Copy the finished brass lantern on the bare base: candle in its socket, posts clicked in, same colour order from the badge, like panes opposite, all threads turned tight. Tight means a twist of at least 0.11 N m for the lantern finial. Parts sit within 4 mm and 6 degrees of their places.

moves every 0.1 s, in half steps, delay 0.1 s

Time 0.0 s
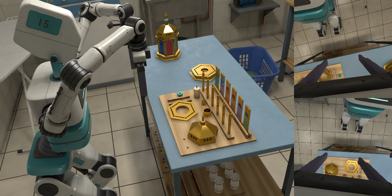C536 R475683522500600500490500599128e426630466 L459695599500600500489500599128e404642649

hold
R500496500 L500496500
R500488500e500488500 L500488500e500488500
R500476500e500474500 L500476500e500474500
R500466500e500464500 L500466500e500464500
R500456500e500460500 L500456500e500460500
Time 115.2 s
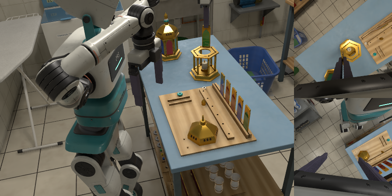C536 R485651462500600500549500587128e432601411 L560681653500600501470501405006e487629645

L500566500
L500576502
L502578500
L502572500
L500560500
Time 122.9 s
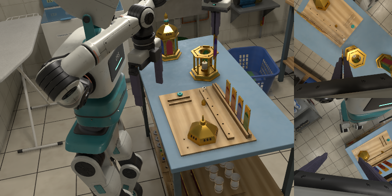C536 R485651462500600500549500587128e432601411 L566674617501600500417501556006e495627636

L495496560500530500500
L497512538500520500500
L498520514502510500500
L500514502502504500500
hold
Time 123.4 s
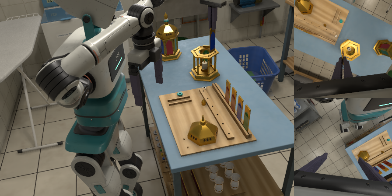C536 R485651462500600500549500587128e432601411 L565674630501600500432500573006e493628639

hold
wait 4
L500506500
L500514498
L500518500
L498518500
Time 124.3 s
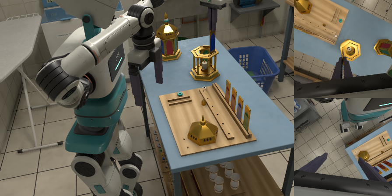C536 R485651462500600500549500587128e432601411 L565676630501600500432500573006e493629640

L498512500e498498502
hold
hold
hold
L500510500
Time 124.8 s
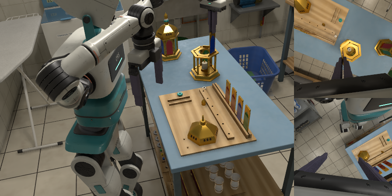C536 R485651462500600500549500587128e432601411 L565679630500600500432500573006e492629641

L500526500
L500548500
L500566500
L500576502
L500580502
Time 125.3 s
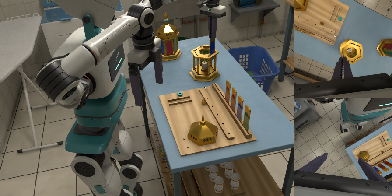C536 R485651462500600500549500587128e432601411 L565689630501600500432500573006e491633643

L500572500
L500560500
L500544500
L500532500
L500520500
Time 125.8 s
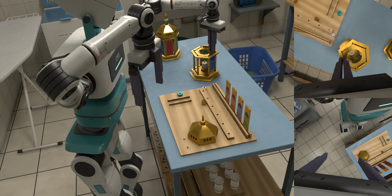C536 R485651462500600500549500587128e432601411 L565707631500600500432500573006e491640645

L500514500
L500508500
hold
hold
L500502500500500500518
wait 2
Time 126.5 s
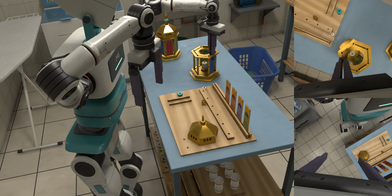C536 R485651462500600500549500587128e432601411 L565710631501600500432500573006e491641645

hold
hold
hold
hold
hold
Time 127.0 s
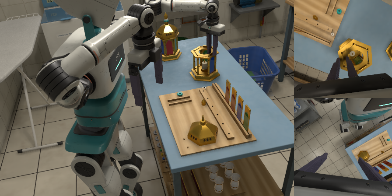C536 R485651462500600500549500587128e432601411 L565711630501600500432500573024e491641645

L500486500
L500472494500498500500
L503468468500488500500e512480488
L509472438500474500500
L510478418500466500500
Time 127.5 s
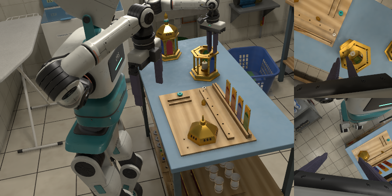C536 R485651462500600500549500587128e432601411 L565706628501600500429500570024e491639644

L510484408500464502500
L512488404500462502500
L512490402500462500500
L510490404498462500500e529482455
L510490404498462500500
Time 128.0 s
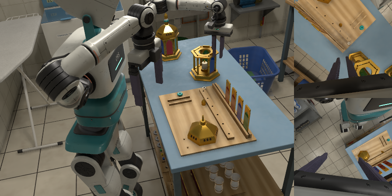C536 R485651462500600500549500587128e432601411 L568701602500600501409500542024e500635634

L512490404500462500500
L512494404500462500500
L512498404498462498500
L512504406498462498500
L510512412500464500500
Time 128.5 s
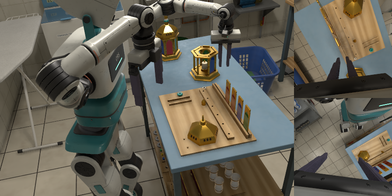C536 R485651462500600500549500587128e432601411 L571699575500600500400500506024e509632617

L508522424500468500500
L505528454498480498500
L504524484498490498500
L502514498
L500506500
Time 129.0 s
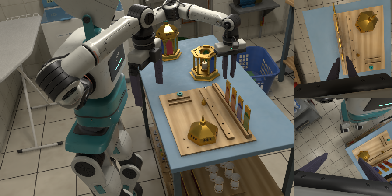C536 R485651462500600500549500587128e432601411 L572705559500600500402500482024e513634605

L500500500500500500500
hold
hold
L500500502
hold
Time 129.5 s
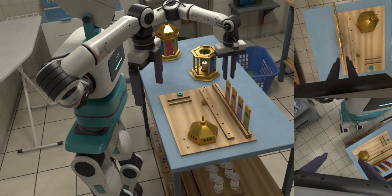C536 R485651462500600500549500587128e432601411 L572706559500600500402500481024e513635605

L500500500
hold
L500508500
L500516502
L500526502
L500532500
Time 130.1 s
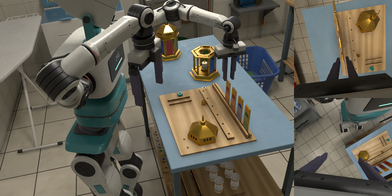C536 R485651462500600500549500587128e432601411 L572708559500600500402500482024e513635606

L500526500
L500516502
hold
L500502500
hold
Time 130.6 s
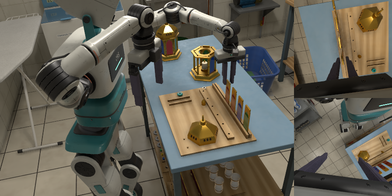C536 R485651462500600500549500587128e432601411 L572713559500600500402500481024e514638606

L500500500500500500476
hold
hold
hold
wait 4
L500488500
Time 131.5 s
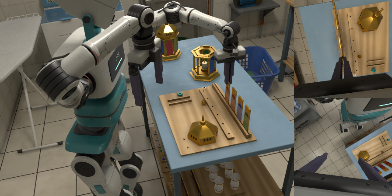C536 R485651462500600500549500587128e432601411 L572713559500600500402500481006e514638606

L500470500
L500442498e496468494
L502420504
L511416530
L519424558
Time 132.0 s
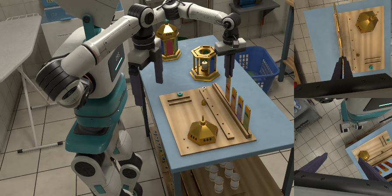C536 R485651462500600500549500587128e432601411 L573701560500600500402500482006e513632606

L528440579
L532456591500498500500
L532464597
L530468599502498500500
L522468602
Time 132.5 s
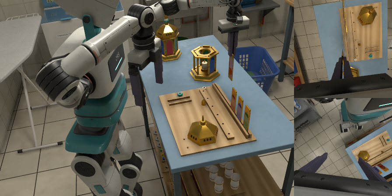C536 R485651462500600500549500587128e432601411 L580685582500600499402500481006e511628609

L512468602
L500468602
L488468602502498500500
L476468603
L466470599
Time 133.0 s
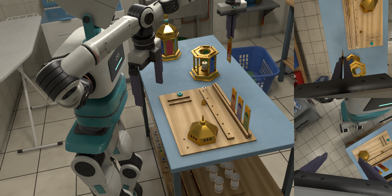C536 R485651462500600500549500587128e432601411 L582676610500600500402500480006e509627612

L458474595
L454478593500498500500
L458492587
L464510575
L479522545
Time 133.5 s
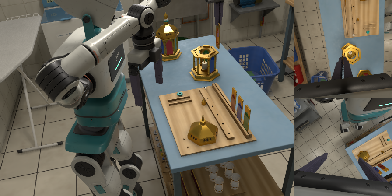C536 R485651462500600500549500587128e432601411 L572670637500600500402500478006e500625629

L492524516
L498516502
hold
hold
hold
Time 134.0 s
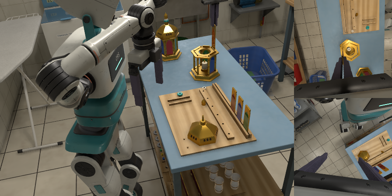C536 R485651462500600500549500587128e432601411 L569675643500600500402500478006e496627635

hold
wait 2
L502508500500498500500
L502514502
L500518502e494502506
L500518500e492500506
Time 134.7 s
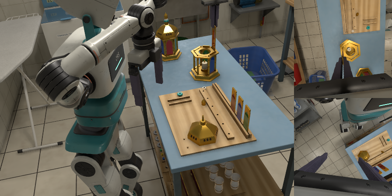C536 R485651462500600500549500587128e432601411 L569677643500600500403500478006e496628635

L500510500
hold
hold
L500510500
L500526500
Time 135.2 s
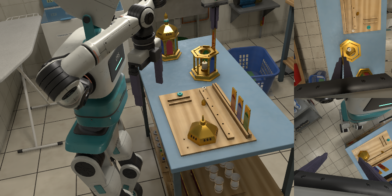C536 R485651462500600500549500587128e432601411 L569679643500600500403500478006e496628636

L500548500498500498500
L500566500
L500576500
L500578500
L500572500
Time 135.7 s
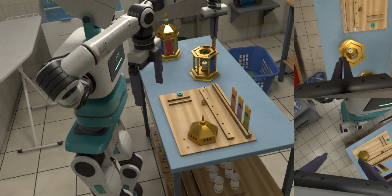C536 R485651462500600500549500587128e432601411 L569696643501600500403500478006e494634641

L500562500
L500544498
L500530498
L500520500
L500516500
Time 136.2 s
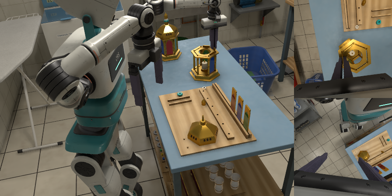C536 R485651462500600500549500587128e432601411 L569709643501600500403501478006e493639643

hold
hold
L500502500500500500518
hold
hold
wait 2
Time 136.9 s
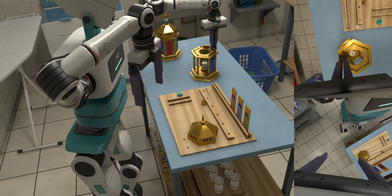C536 R485651462500600500549500587128e432601411 L569711643501600500403501478016e493640643

L500500500
hold
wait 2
L500486500
L500474494
L503468466
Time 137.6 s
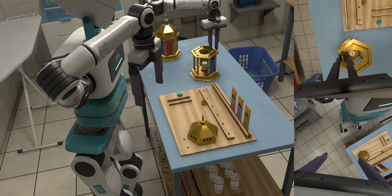C536 R485651462500600500549500587128e432601411 L569710643501600500403501478024e493640643

L504470436
L508478412
L510486398500502502500e521482471
L508492394e523482467
L507492392e525486465
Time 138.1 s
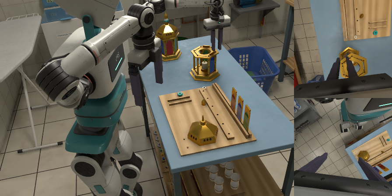C536 R485651462500600500549500587128e432601411 L570703627501600500402501478024e496636639

L509492392e527488459
L509492392500502500500
L508494394
L508494394
L510492394
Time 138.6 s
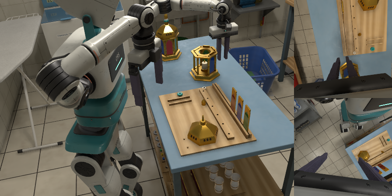C536 R485651462500600500549500587128e432601411 L572701594500600501402500479024e504633626

L510492394498502500500
L507492392
L510492394
L510494394
L508500396e516498412
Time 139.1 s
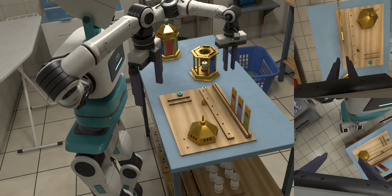C536 R485651462500600500549500587128e432601411 L574698564500600500402500480024e512632606

L508514408500502500500
L506530426
L503536456
L504530484
L502516498
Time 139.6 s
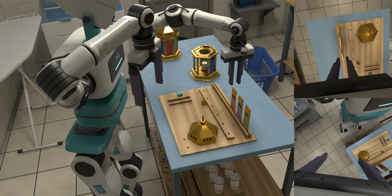C536 R485651462500600500549500587128e432601411 L576703543499600501402499481024e515635586

hold
hold
hold
L500500502
hold
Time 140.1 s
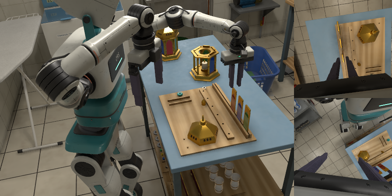C536 R485651462500600500549500587128e432601411 L576706542500600500402500481024e516636586

L500500500
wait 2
L500508500
L500516500
L498526502500502500500
L498532502
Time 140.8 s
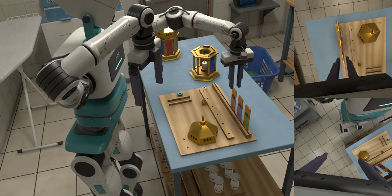C536 R485651462500600500549500587128e432601411 L576708542500600500402500481024e516637586

L500526500
L500516500
L500508500
hold
hold
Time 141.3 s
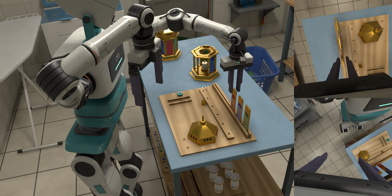C536 R485651462500600500549500587128e432601411 L576713542500600500402500482024e516639587

L500500500500500500476
hold
hold
hold
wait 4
L500486500
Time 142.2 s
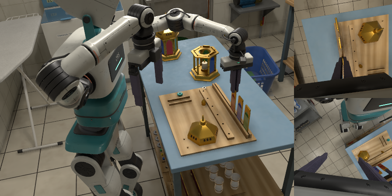C536 R485651462500600500549500587128e432601411 L576713542500600500402500482006e516640587

L500470500
L500442500
L498422506
L485428538
L474446573
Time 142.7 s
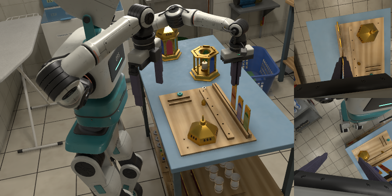C536 R485651462500600500549500587128e432601411 L576701543500600500402500482006e515634587

L468458593
L466464597500498502500
L466468595
L466470595e460482585
L466468597500498500500e456484581
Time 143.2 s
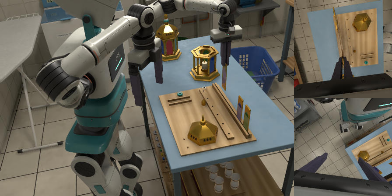C536 R485651462500600500549500587128e432601411 L568690564501600500402500481006e509626613

L466468597e454494577
L464468597e454498569
L466468597e455500561
L466470597e453504557
L466468597500498502500e455506551
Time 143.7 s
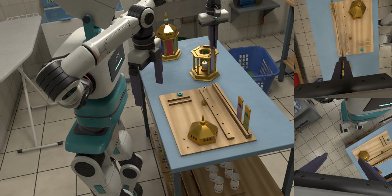C536 R485651462500600500549500587128e432601411 L558680594501600500402501480006e495625635

L466468597e453508547
L466468597
L466470597
L468474595502498500500
L470492587
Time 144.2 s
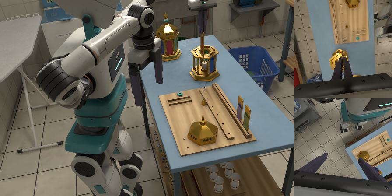C536 R485651462500600500549500587128e432601411 L549672621500600499402500479006e482628648

L474512573
L485524544
L496526516
L500518502
hold
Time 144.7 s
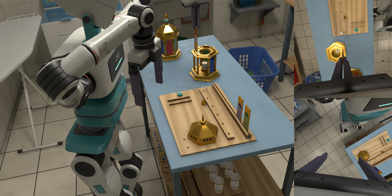C536 R485651462500600500549500587128e432601411 L544674637501600500402500479006e475633654

hold
hold
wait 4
L500506500500498500500
L498512500
L498516502
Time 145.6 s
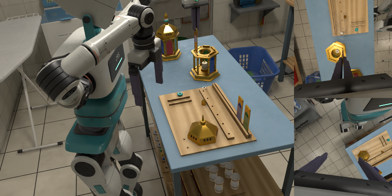C536 R485651462500600500549500587128e432601411 L544675637500600500402500478006e475634655

L500516500
L500510500
L500504500
hold
hold
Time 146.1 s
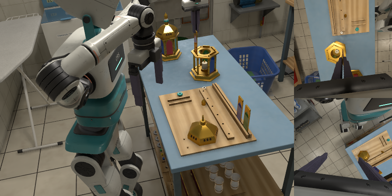C536 R485651462500600500549500587128e432601411 L543679637500600500403500478006e474635655

L500512500
L500526500
L500548500500500500500
L500566500
L500576500e488516508
